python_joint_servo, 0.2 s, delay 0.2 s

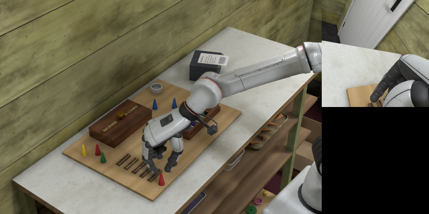R joints -40 -8 120 8 34 -33, 428 374 79, 3 3 -100, 61 79 4, 6, tips 21 47 176, 22 86 178, 9 62 106, -14 57 94, -30 55 85. Torso joints 304. Camera -393 1241 1182, 55 -59 -59, -74 -68 -2
arm.servo_j([-0.692, -0.135, 2.098, 0.135, 0.600, -0.580])
arm.gripper.move(0.006)
arm.move_thumb(0.021, 0.047, 0.176)
arm.move_index(0.022, 0.086, 0.178)
arm.move_middle(0.009, 0.062, 0.106)
arm.move_ring(-0.014, 0.057, 0.094)
arm.move_little(-0.030, 0.055, 0.085)
torso.move(0.304)

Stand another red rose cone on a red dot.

arm.servo_j([-0.691, -0.114, 2.131, 0.184, 0.537, -0.599])
arm.move_ring(-0.014, 0.057, 0.093)
arm.move_little(-0.030, 0.056, 0.085)
